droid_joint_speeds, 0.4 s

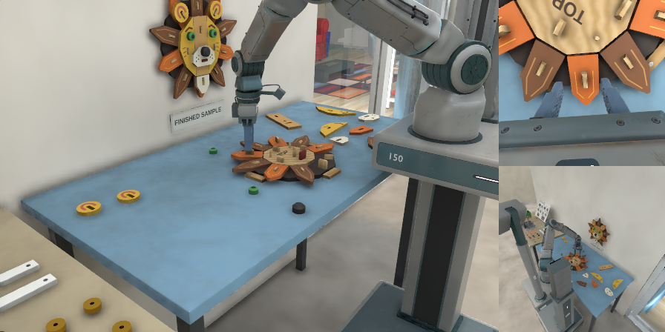R joints 35 56 -50 106 57 49 119, 219 -473 876, -1 0 -100, 82 58 0, 53. Torso joints 571. Base. Camera 1118 275 1302, -71 -59 -39, -64 77 -1

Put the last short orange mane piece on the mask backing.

[0.26, -0.26, -0.05, 0.32, -0.09, -0.12, -0.62, 0.44, 0.000, 0.000, 0.000, 0.000]
